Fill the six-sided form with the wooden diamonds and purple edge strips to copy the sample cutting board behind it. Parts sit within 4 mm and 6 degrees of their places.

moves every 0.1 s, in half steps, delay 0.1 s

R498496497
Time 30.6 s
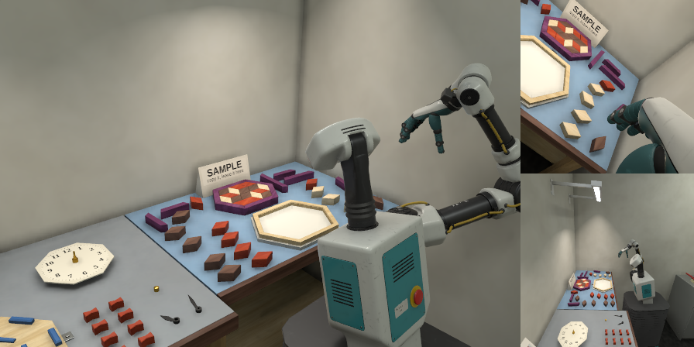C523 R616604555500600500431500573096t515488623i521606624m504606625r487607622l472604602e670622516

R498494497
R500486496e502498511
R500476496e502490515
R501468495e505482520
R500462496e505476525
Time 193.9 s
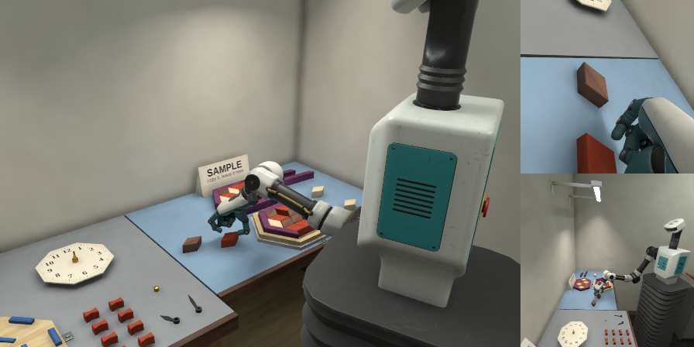C523 R481674540500600500402500521028t516517607i516577607m506543574r490541566l479539560e566636486

R501508497500500500500
Rt500503500i500495500
R501498497i500495500
Rt500499500i500498500
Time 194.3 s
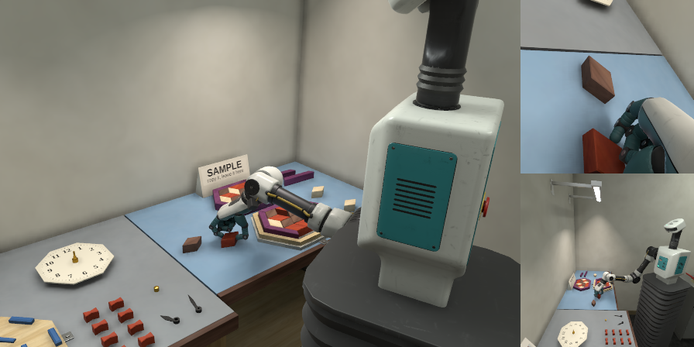C523 R481676540500600500402500520020t516522607i517570608m506543574r490541566l479539560e566636486

hold
Rt500502499i500497499m500500498r500500498l500500498
R501488497t500505498i501496498m500500497r500500497l501500497
R501472497m500500497
R502456499t501506498i501493498m500500497r500500497l501501497
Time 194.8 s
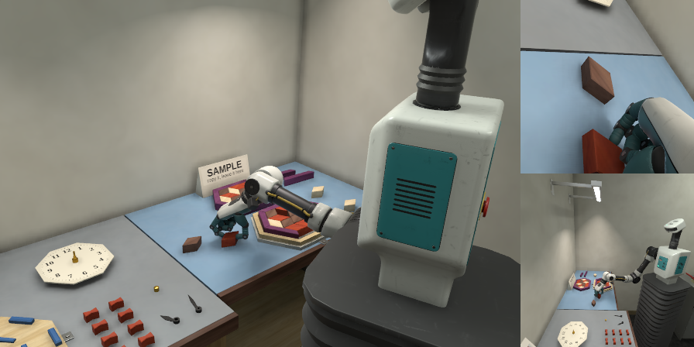C523 R481674539500600500402500521019t517522606i517569607m506543571r490540563l479539557e566636486

R503444501m500500497r500500497
R512444509500504500500m500500497l500500498
R526450522500510500500m500500497r500500497l500500498
R546464540500518500500m500500497l500500498
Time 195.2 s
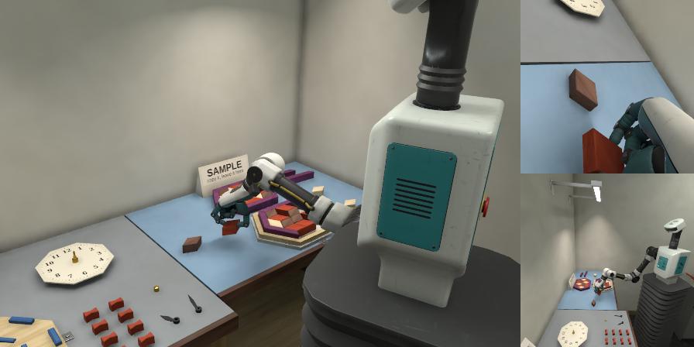C523 R484664542500600500403500524018t517523606i517570608m506543568r490540560l479540555e568635489

R565476560500524500500
R579484572499528498500t499505499m500500497r500501498l500501498
R586488577500532500500
R587492579500534500500
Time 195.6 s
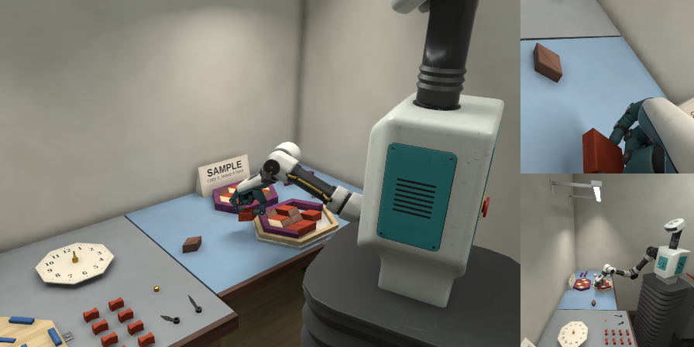C523 R499660556500600500409500542018t517523607i517569608m506544564r490541558l479541552e583632500

R587496579500534500500t500505498m500501499r499501498l500501499
R586496580500532500500
R587500579500532500500
R584504576500532500500
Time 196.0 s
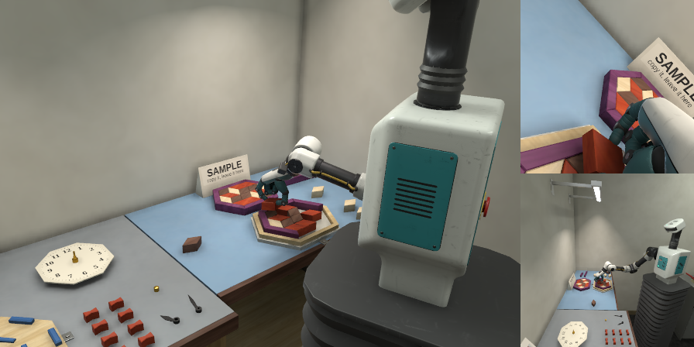C523 R517661572500600500421500562019t517523607i517569608m506544563r490542556l478542551e601622511

R579506572502530499500
R568510562502526499500
R549512545500518500500
R528512525500512500500
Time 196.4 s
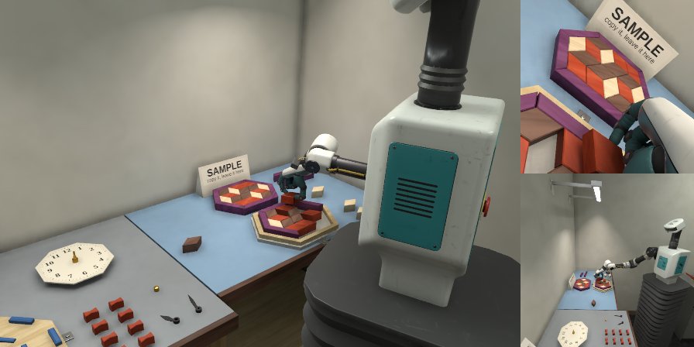C523 R531663586500600499434500575019t517523607i517569608m506544563r490542556l478542551e610614516

R510506510
R503504501
hold
hold
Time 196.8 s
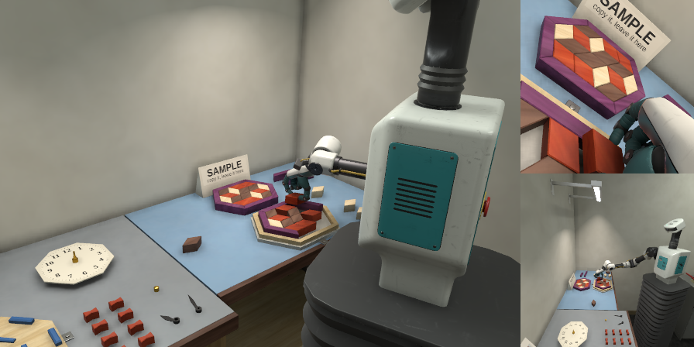C523 R532665587500600500435500576019t517523607i517569608m506544563r490542556l478542551e610614516

R498496497
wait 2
R501498497
R501500497
R501504497
R499506498
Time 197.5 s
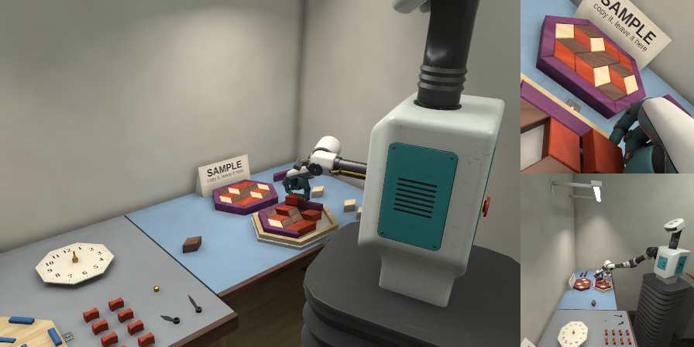C523 R532665587500600500435500576019t517523607i517569608m506544563r490542556l478542551e610615515

R499506498
R499506498
R499508498
R499508498
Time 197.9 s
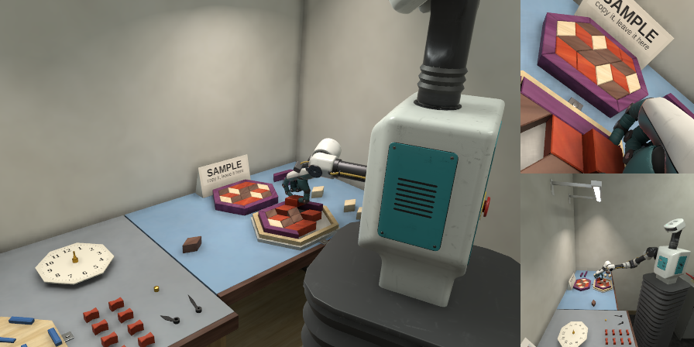C523 R532667587500600500435500576019t517523607i517569608m506544563r490542556l478542551e609616514

R499508498
R499506498
R499504498
R499502498t500504499i501494498r500501500
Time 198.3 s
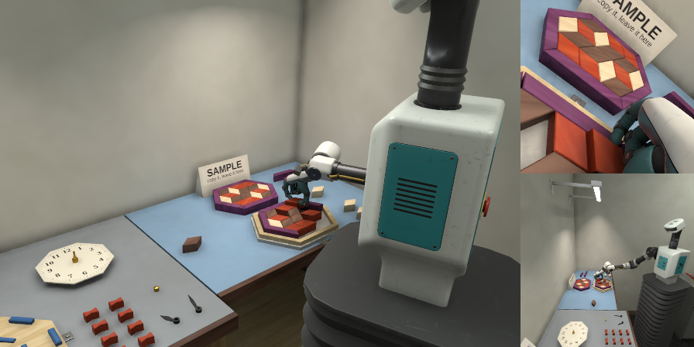C523 R532669587500600500435500576019t517523607i517569608m506544563r490542556l478542551e608617514

Rt500501500i500498500
R501500497t500499500i500501500r500499500
Rt500496500i500503500r500499500
Rt498495500i499505499
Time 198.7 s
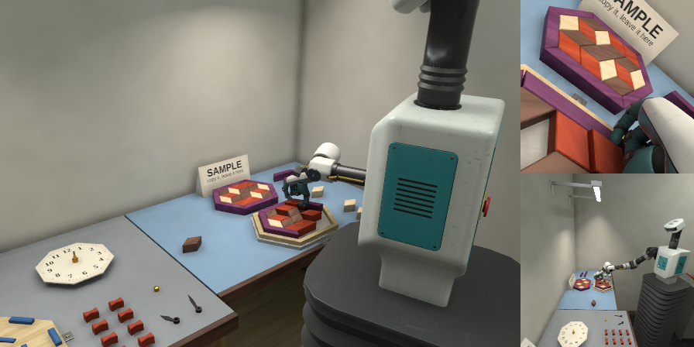C523 R532670587500600500435500576021t517521607i517571608m506544563r490541556l478542551e608618513

Rt497494500i499507499m500499505r500500503l501498502
Rt499497500i499504500m500499507r500499504l500499503
Rm500499507r500499507l501498506
Rt502501499m500500506
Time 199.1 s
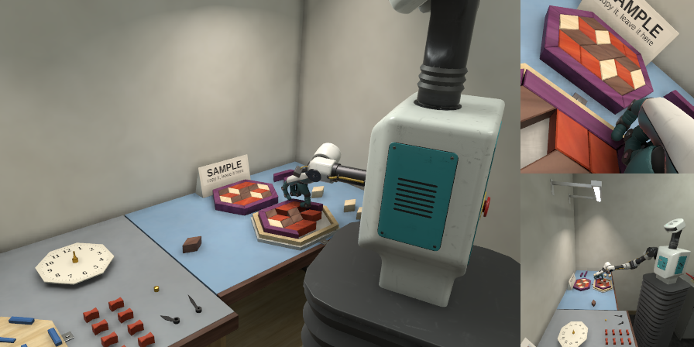C523 R532670587500600500435500576029t515516607i516577607m506543569r490541559l478540554e608618513

R499496498m500500504r500500504l500500503
R497496499r500500502l500500502
Rr500500502l500500502
Rm500500501r500500502
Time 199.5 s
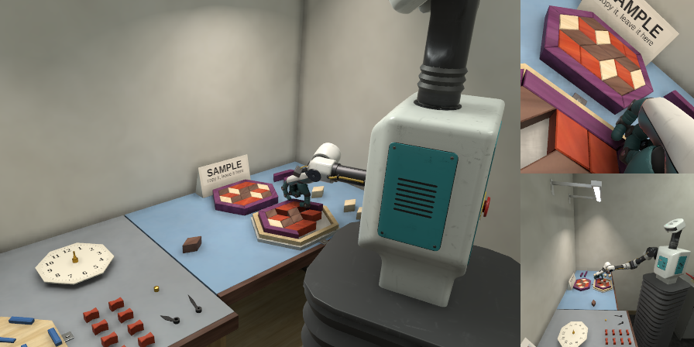C523 R532670587500600500435500576027t517518606i516576608m506543573r490540564l478540558e607618513

hold
hold
R498492497
R501488502t499499501i500501500
R513482518500506500500
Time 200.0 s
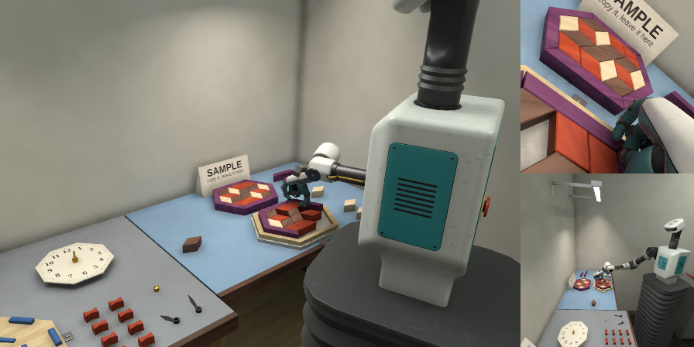C523 R532669587500600500435500576027t516518606i516577608m506543574r490540566l478539559e607617514

R525480539500514500500
R541480566500524500500t500499500
R556486588500530500500
R565492603500536500500
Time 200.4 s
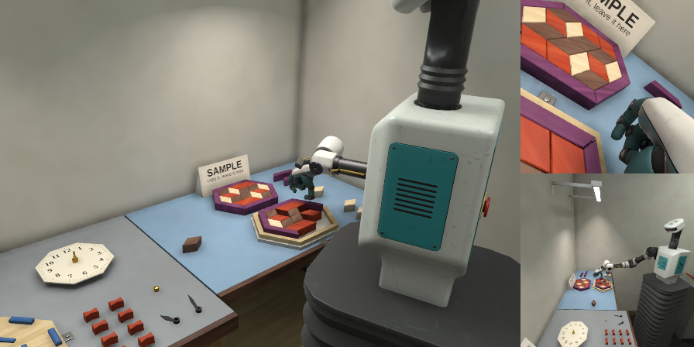C523 R542666602500600499450500587029t516516607i516577608m506543574r490540566l478539559e607613518

R566496605502536499500
R560500595502532499500
R552504581502528499500
R534508554502520499500
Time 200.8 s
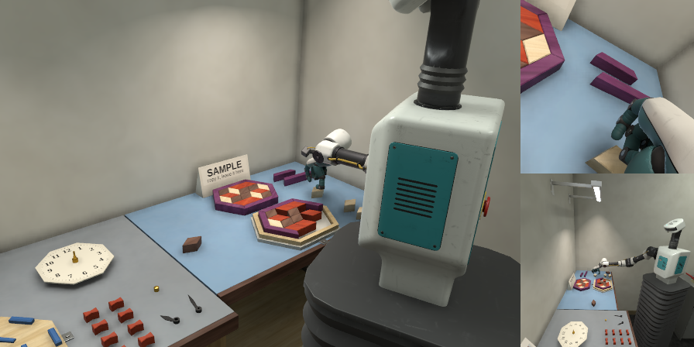C523 R553667620499600499468501595029t516516607i516577608m506543574r490540566l478539559e595610524

R519508528502512499500
R507506508
hold
hold
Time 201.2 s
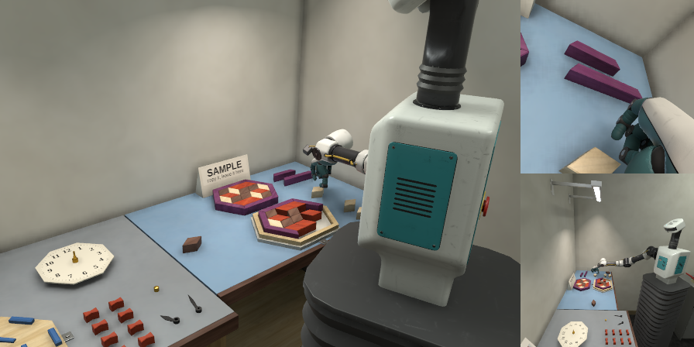C523 R555669624499600499473500596029t516516607i516577608m506543574r490540566l478539559e590609525

R501494497502500499500
hold
hold
R500510496
R500522496
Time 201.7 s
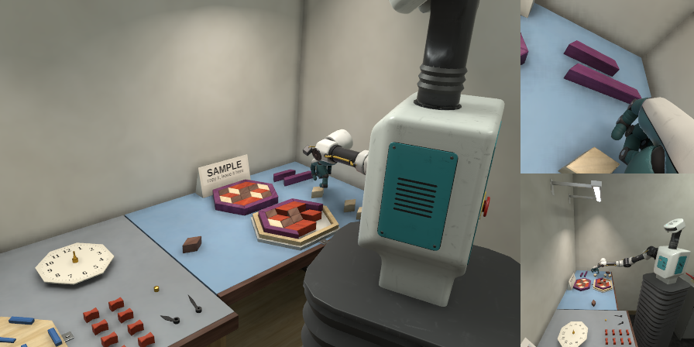C523 R555669624500600500473500596029t516516607i516577608m506543574r490540566l478539559e589609525

R501528495
R500524496t501505500i501495500
R501516495
R500506496i501495500
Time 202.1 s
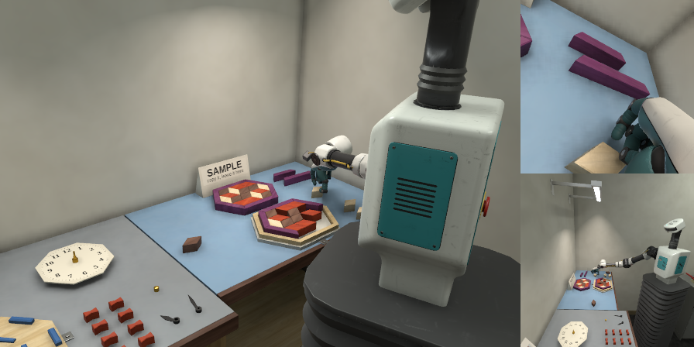C523 R555675624500600500473500596026t516518607i516575608m506543574r490540566l478539559e585610525

Rt500503500i500495500
Ri500495500
Rt500502499i500495500
Rt500499499i500499499
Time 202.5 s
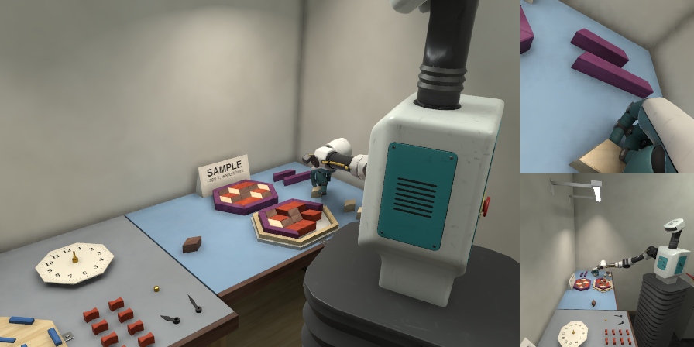C523 R555676624500600500473500596020t516521607i517570608m506543574r490540566l478539559e584610525

Rt500501499i500498499m500500498r500500499l500500499
Rt500504499i501496498m500500497r500500497l501500497
Rt500505499i501495498m500500497
R500494493t500506499i501493498m500500497r500500497
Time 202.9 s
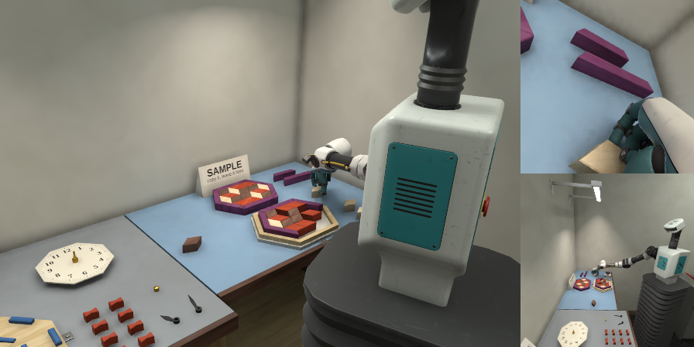C523 R555676624500600500473500596019t516522606i517569607m506543572r490540564l479539558e585610525

Rt501506498m500500497r500500497l501500498
R503494494i501493498m500500497l500500498
Rm500500497r500500497l500500498
Rm500500497r500500497l500500498
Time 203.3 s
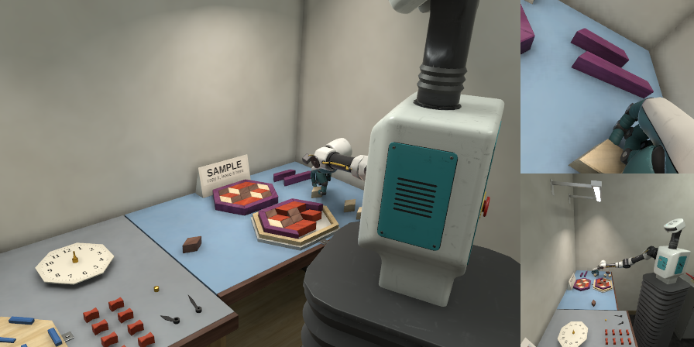C523 R556676624500600500473500596018t517523607i517569608m506543568r490540561l479540555e586610524

hold
R500486496m500500497r500501497l500501498
R500470496
R501456495
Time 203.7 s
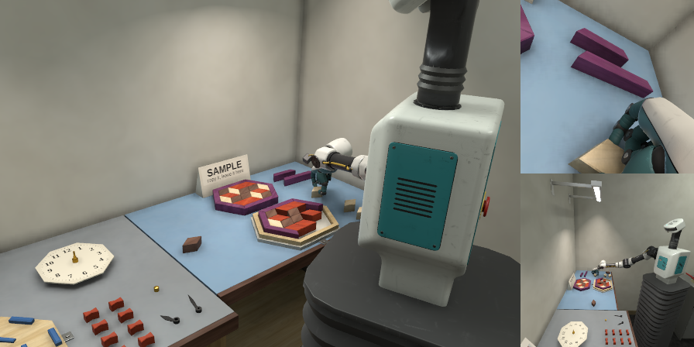C523 R555674624500600500473500596018t517523607i517569608m507543565r490541557l479540552e587610524

R501444495t499505498i501492497m500501498r500501499l500501499
R497442488500494500500
R489450477500484500500
R476464458500468500500m500501500r499501499l500501499
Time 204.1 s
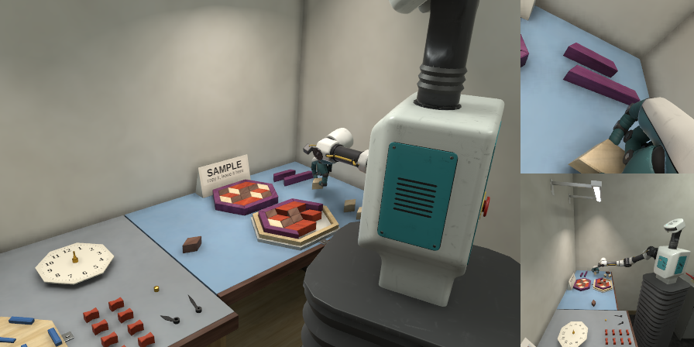C523 R555664622500600501469500595019t517523607i517569608m507544563r490542557l478541551e596608525

R463474440500454500500
R454480425498444501500
R448486419498438501500
R448490419498436501500
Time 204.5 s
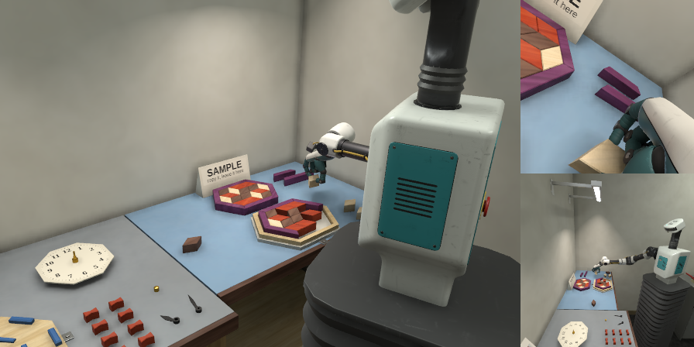C523 R547660611500600500441500581019t517523607i517569608m506545563r490542556l478542551e608605524

R448492419498436501500
R448494419498436501500
R447496420498436501500
R447498420500436500500
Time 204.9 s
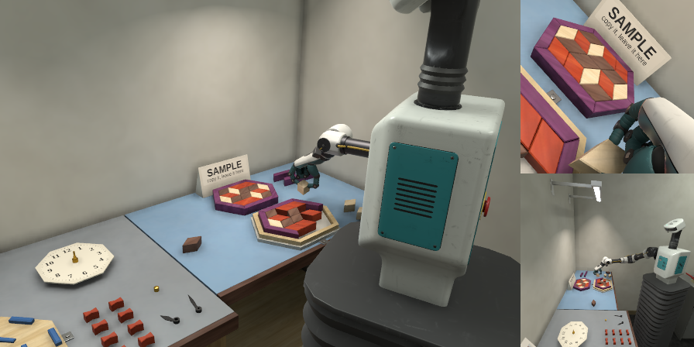C523 R537660595500600500412500548019t517523607i517569608m506545563r490542556l478542551e611603524

R448500422501438502500
R449504421499438503500
R452508426498442501500
R459512438498452501500
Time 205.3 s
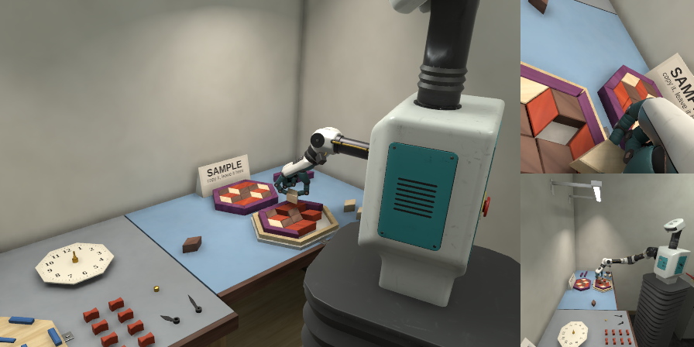C523 R526661579500600501400500505019t517523607i517569608m506545563r490542556l478542551e606608523

R468514454498464501500
R481512472500478500500
R492508486500490500500
hold
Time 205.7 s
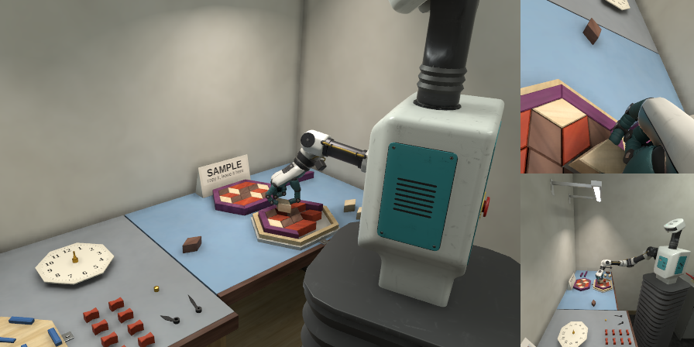C523 R521664571500600501402500482019t517523607i517569608m506545563r490542556l478542551e600613521

hold
hold
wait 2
R499498498
hold
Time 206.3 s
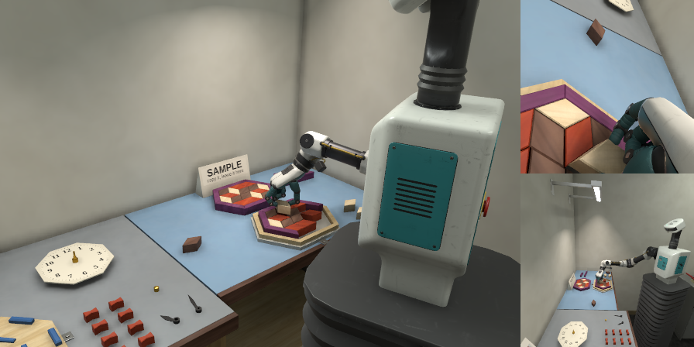C523 R521664571500600500402500483019t517523607i517569608m506545563r490542556l478542551e600613521

R499498498
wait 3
R501498497
R502502499
R502504499
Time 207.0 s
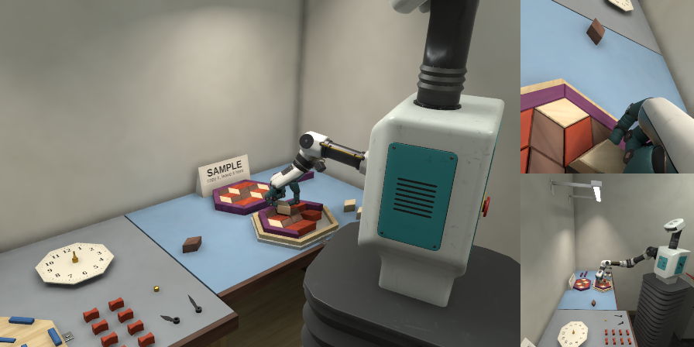C523 R521665571500600500402500483019t517523607i517569608m506545563r490542556l478542551e599613520

R499504498
R499506498500498500500
R499506498
R501506497
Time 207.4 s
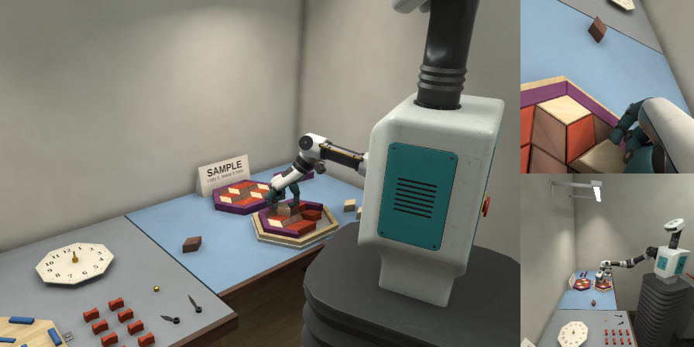C523 R521667571499600500402499482019t517523607i517569608m506545563r490542556l478542551e598614520

R500506496
R500508496
R501506497
R499504498
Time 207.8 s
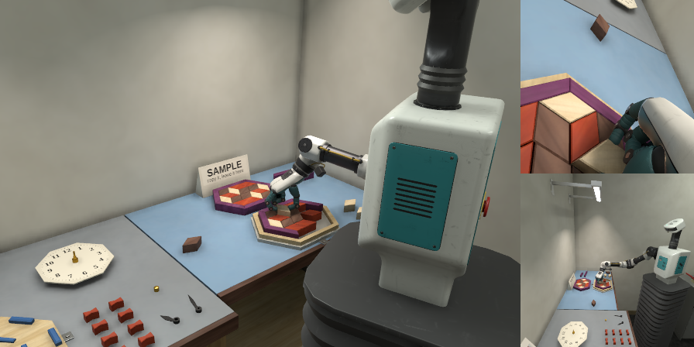C523 R521669571499600500402499482019t517523607i517569608m506545563r490542556l478542551e598615519

R499502498t500504499i501494498r500501500
Rt500501499i500498499r500501500
R501498497t500499500i500501500r500499500
Rt500496500i500503500r500499500
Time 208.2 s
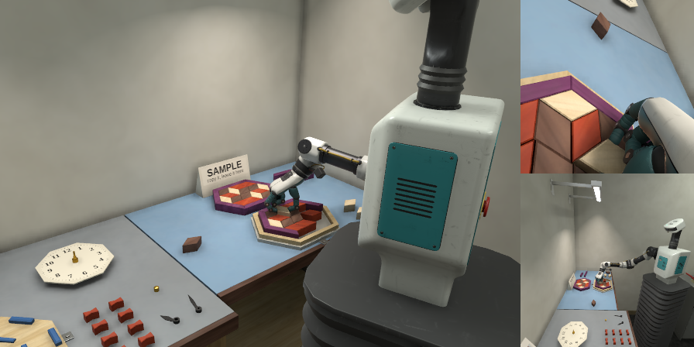C523 R521670571499600500402499482020t517522607i517570608m506545563r490543556l478542551e597615519

Rt499494501i499505500
Rt498494500i499507499m500499505r500499504l501498503
Rt499498500i499505500m500500506l501497505
Rt500500499i500502500m500500506r500499507l501498506
